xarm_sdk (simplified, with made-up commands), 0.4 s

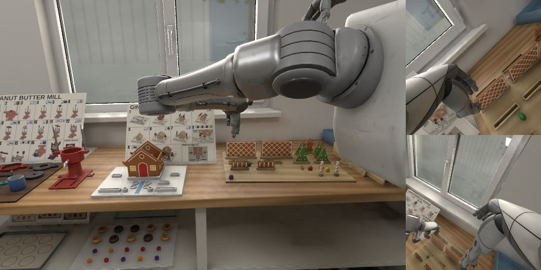R 539 -54 1395, 17 28 -94, 98 4 19, 104, tips 9 -10 133, 25 112 135, 7 113 135, -11 113 131. L 689 176 994, 5 -2 -100, -92 38 -5, 28, tips 15 -28 134, 26 -72 135, 7 -73 135, -11 -43 71. Base. Camera -309 477 1281, 95 -15 -27, -16 -99 -2
right.set_servo_cartesian([538.9, -53.7, 1395.2, 168.4, -15.4, 95.5])
right.set_gripper_position(850)
right.move_thumb(8.8, -10.0, 133.1)
right.move_index(24.9, 112.2, 134.9)
right.move_middle(6.5, 112.7, 135.3)
right.move_ring(-11.4, 113.1, 131.3)
left.set_servo_cartesian([689.2, 175.7, 993.6, -177.0, 0.0, -112.4])
left.set_gripper_position(230)
left.move_thumb(14.9, -28.3, 134.0)
left.move_index(25.9, -72.4, 135.4)
left.move_middle(6.9, -72.7, 135.3)
left.move_ring(-11.1, -43.1, 71.2)
base.move(0.0, 0.0, 0.0)

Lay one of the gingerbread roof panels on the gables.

right.set_servo_cartesian([539.0, -54.7, 1395.0, 168.4, -15.4, 95.5])
left.set_servo_cartesian([701.7, 128.9, 977.0, -176.6, 0.1, -101.5])
left.set_gripper_position(232)
left.move_thumb(14.4, -28.3, 133.8)
left.move_index(26.0, -72.3, 135.1)
left.move_middle(6.9, -72.3, 135.2)
base.move(0.1, -0.2, 0.0)
